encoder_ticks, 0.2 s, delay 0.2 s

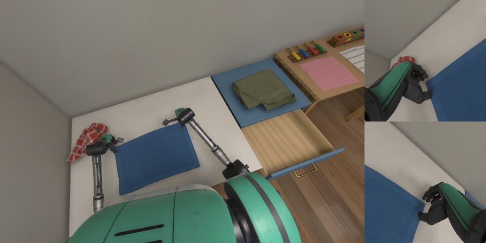R joints 27 13 -22 88 8 -73 22, 569 -150 843, -4 0 -100, 100 0 -4, 36, tips 15 21 125, 21 72 125, 4 73 125, -13 73 122, -27 75 109. L joints 20 17 -8 94 11 -74 12, 547 249 845, -5 1 -100, -100 -5 5, 36, tips 15 -21 125, 21 -72 125, 4 -72 126, -13 -73 122, -27 -75 109. Torso joints 312. Base. Camera 50 -70 1714, 51 -9 -86, -31 -95 -9
2358,2195,1796,3049,2137,1218,2298,36,15,21,125,21,72,125,4,73,125,-13,73,122,-27,75,109,2271,2238,1953,3122,2178,1201,2189,36,15,-21,125,21,-72,125,4,-72,126,-13,-73,122,-27,-75,109,312,0,0,2048

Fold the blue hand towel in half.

2348,2194,1784,3014,2131,1263,2307,36,15,21,124,21,72,125,4,73,126,-13,73,122,-27,75,110,2254,2233,1949,3090,2168,1255,2189,36,15,-21,124,21,-72,125,4,-72,125,-13,-73,122,-27,-75,109,312,0,0,2048
